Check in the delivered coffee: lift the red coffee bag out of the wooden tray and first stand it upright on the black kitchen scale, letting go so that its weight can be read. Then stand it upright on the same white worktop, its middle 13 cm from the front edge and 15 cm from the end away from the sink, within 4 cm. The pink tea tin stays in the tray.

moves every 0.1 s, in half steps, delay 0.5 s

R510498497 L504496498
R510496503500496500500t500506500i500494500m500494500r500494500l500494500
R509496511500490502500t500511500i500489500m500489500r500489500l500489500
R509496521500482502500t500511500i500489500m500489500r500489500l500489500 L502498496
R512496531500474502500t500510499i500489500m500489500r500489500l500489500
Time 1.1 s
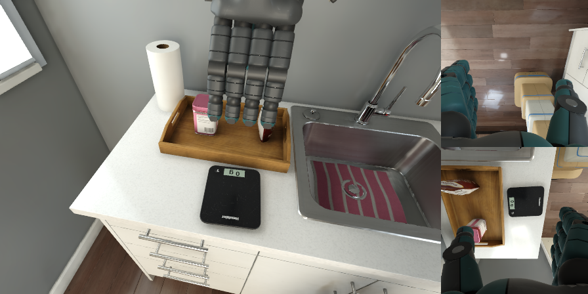C546 R516549340501600499482499402156t500404681i543593684m514593684r486593684l457593684e597501335 L416597158500600500519500598157t500597680i543407683m514407683r486407683l457407683e490559132

R514498539500468502500t500509499i500489500m500489500r500489500l500489500
R516498543500464502500t500510499i500489500m500489500r500489500l500489500
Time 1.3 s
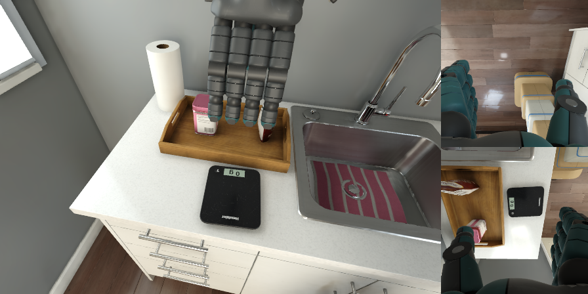C546 R516549340501600499483499401156t500405681i543592684m514592684r486592684l457592684e597501335 L416597158500600500519500598157t500597680i543407683m514407683r486407683l457407683e490559133

R518498541500464502500t500510499i500490499m500490499r500490499l500490499
R520498539500464502500t500510499i500490499m500490499r500490499l500490499
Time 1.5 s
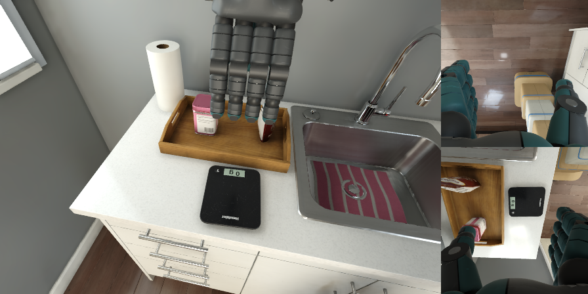C546 R516549343500600499489499401145t500412681i543584684m514584684r486584684l457584684e598501334 L416597158500600500519500598157t500597680i543407683m514407683r486407683l457407683e490559133

R524500539500466502500t500511500i500489500m500489500r500489500l500489500
R526502539500466502500t500512500i500488500m500488500r500488500l500488500
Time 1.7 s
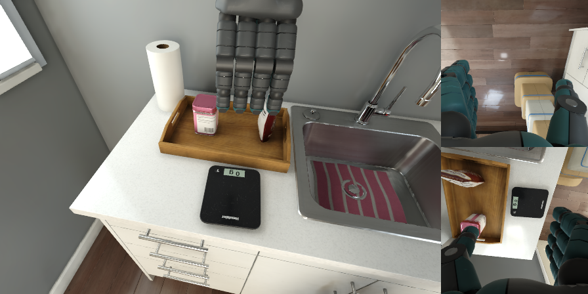C546 R517549347500600498502498400134t500417681i543577684m514577684r486577684l457577684e598500334 L416597158500600500519500598157t500597680i543407683m514407683r486407683l457407683e490559132

R528502538502464504500t500512500i500489500m500489500r500489500l500489500
R530502538502464504500t500512500i500495500m500495500r500495500l500495500
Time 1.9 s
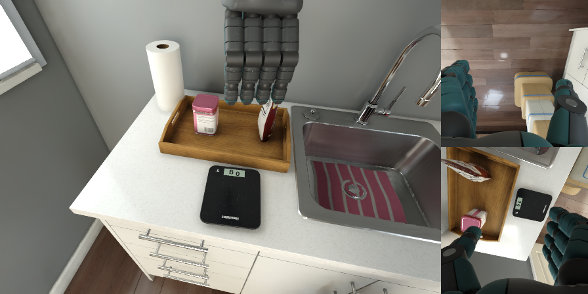C546 R518549353499600497516497401122t500423681i543571684m514571684r486571684l457571684e598501334 L416597158500600500519500598157t500597680i543407683m514407683r486407683l457407683e490559132

R534502538500464502500t500505500i500496500m500496500r500496500l500496500
R534504536498464500500t500505500
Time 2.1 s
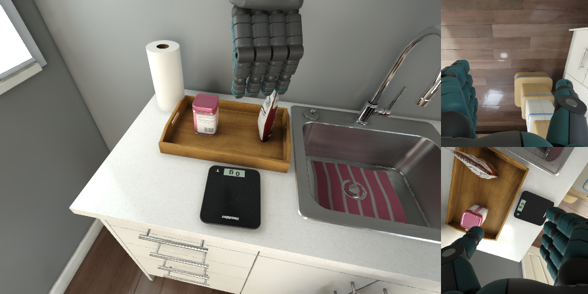C546 R519550357499600496529497404111t500428680i543565683m514565683r486565683l457565683e598500334 L416597158500600500519500598157t500597680i543407683m514407683r486407683l457407683e490559132

R536506536500464500500t500504500
R538508534500466502500t500515499i500493500m500493500r500493500l500493500
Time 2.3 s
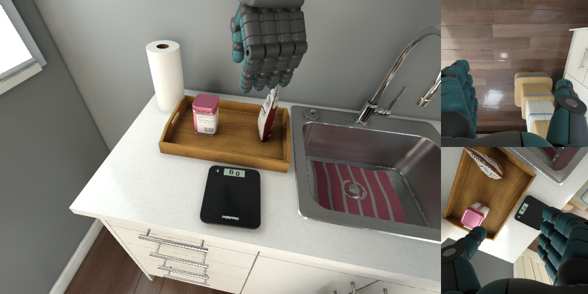C546 R521550362498600496542497410098t500434680i543558684m514558684r486558684l457558684e600498334 L416597158500600500519500598157t500597680i543407683m514407683r486407683l457407683e490559132

R542508532500466502500t500503500i500498500m500498500r500498500l500498500
R544508533500464500500t500513499i500494500m500494500r500494500l500494500
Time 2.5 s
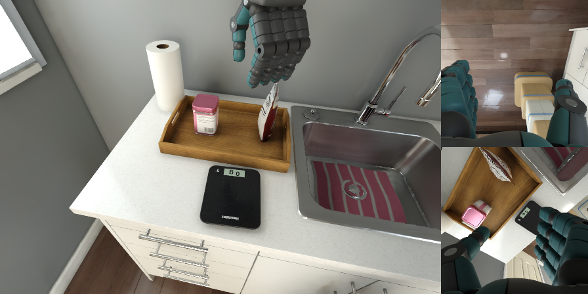C546 R525551368498600494558497418090t500440680i543556683m514556683r486556683l457556683e600498334 L416597158500600500519500598157t500597680i543407683m514407683r486407683l457407683e490559132

R544508533500464500500t500496500i500502500m500502500r500502500l500502500
R546512533498464500500
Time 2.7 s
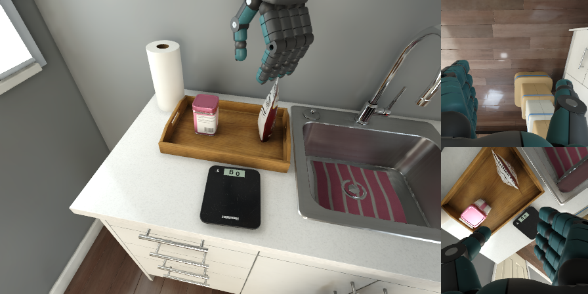C546 R527552372498600494566496425088t500441680i543555684m514555684r486555684l457555684e600500334 L416597158500600500519500598157t500597680i543407683m514407683r486407683l457407683e490559132

R548512531498466500500
R548512529500468500500i500502500m500502500r500502500l500502500
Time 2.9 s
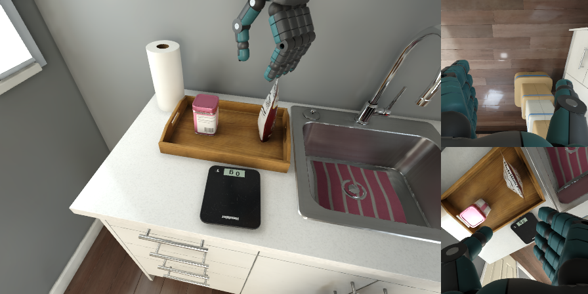C546 R532553377498600492578496437079t500447680i543551684m514551684r486551684l457551684e600499334 L416597158500600500519500598157t500597680i543407683m514407683r486407683l457407683e490559132

R543510520500472498500
R533506512500480498500
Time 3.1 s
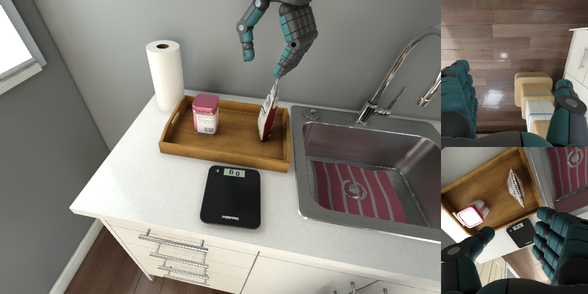C546 R536555382499600491586496448076t500449680i543551684m514551684r486551684l457551684e600501334 L416597158500600500519500598157t500597680i543407683m514407683r486407683l457407683e490559132

R522502503500488500500
hold
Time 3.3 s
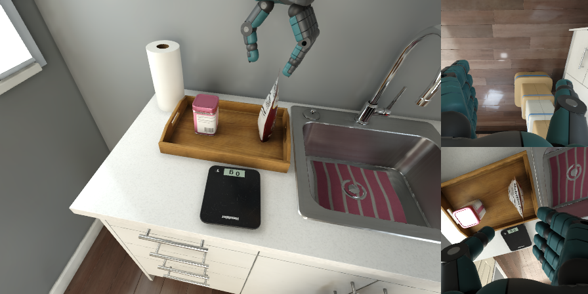C546 R539556385500600490590496457081t500445680i543552684m514552684r486552684l457552684e600502335 L416597158500600500519500598157t500597680i543407683m514407683r486407683l457407683e490559132

hold
hold
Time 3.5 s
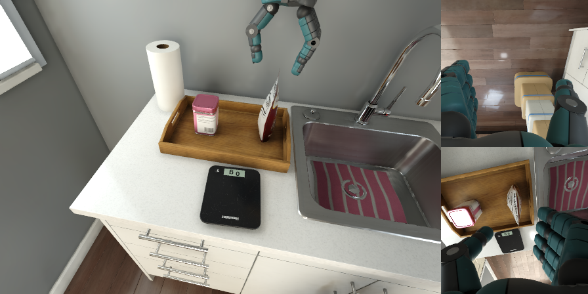C546 R543557388501599490595495468083t500444680i543553684m514553684r486553684l457553684e600504335 L416597158500600500519500598157t500597680i543407683m514407683r486407683l457407683e490559132

R508498492502500500500
R508502492t500504500i500497500m500497500r500497500l500497500
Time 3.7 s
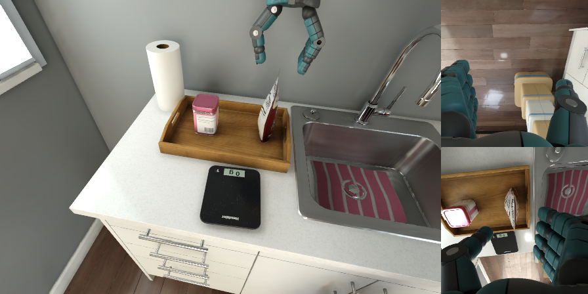C546 R545558390502599489596495473084t500444680i543553684m514553684r486553684l457553684e599504335 L416597158500600500519500598157t500597680i543407683m514407683r486407683l457407683e490559132

R506516492t500509500i500491500m500491500r500491500l500491500
R504534492t500512500i500488500m500488500r500488500l500488500
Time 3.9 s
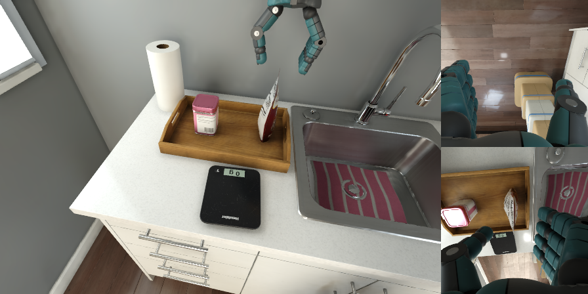C546 R545558390502599489596495473084t500444680i543553684m514553684r486553684l457553684e600504335 L416597158500600500519500598157t500597680i543407683m514407683r486407683l457407683e490559132

R506560492t500507500i500494500m500494500r500494500l500494500
R506580492502500500500t500512498i500496499m500496499r500496499l500496499
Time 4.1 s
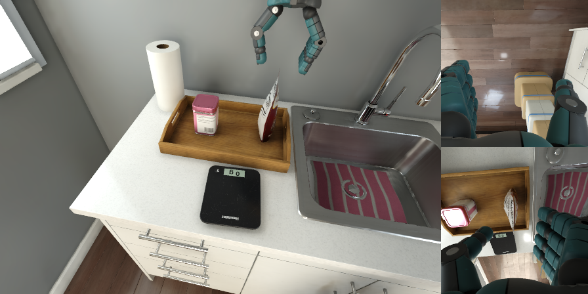C546 R545558390502599490596495473084t500444680i543553684m514553684r486553684l457553684e600504335 L416597158500600500519500598157t500597680i543407683m514407683r486407683l457407683e490559132

R506586492t500502500i500498500m500498500r500498500l500498500
R504582494t500503500
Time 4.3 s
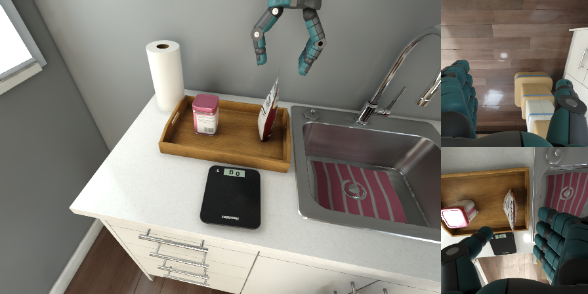C546 R545561390502599490596495473076t500447680i543549684m514549684r486549684l457549684e600504335 L416597158500600500519500598157t500597680i543407683m514407683r486407683l457407683e490559132

R504562494t500517497i500491499m500491499r500491499l500491499
R504540494t500502500i500498500m500498500r500498500l500498500
